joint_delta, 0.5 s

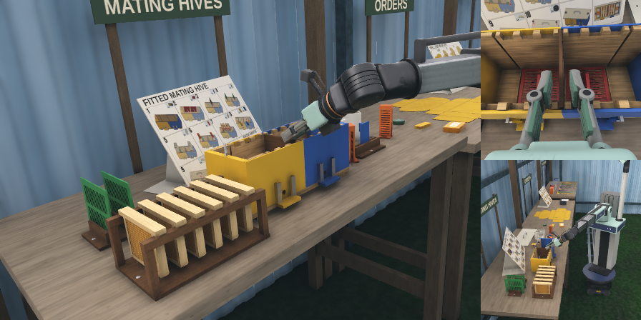R joints -2 89 144 144 -54 -67 -104, 891 -142 154, 42 -73 -54, -87 -49 -1, 24. Torso joints 646. Camera 1206 748 408, -19 -93 -31, -97 23 -10

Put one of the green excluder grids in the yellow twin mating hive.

R499530521521524525446503
